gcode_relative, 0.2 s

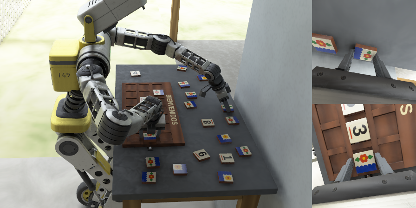R 268 -192 853, 0 35 -94, 100 0 0, 58. L 659 29 841, 46 -1 -89, 1 100 0, 50. Base. Camera 165 -1304 1740, 9 83 -55, 100 -9 4

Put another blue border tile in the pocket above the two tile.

T1 G91 G1 X-0.2 Y0.1 Z1.1 A0.0 B0.0 C0.0 S64.9
T2 G91 G1 X-0.1 Y-0.1 Z0.4 A0.0 B0.0 C0.0 S41.0
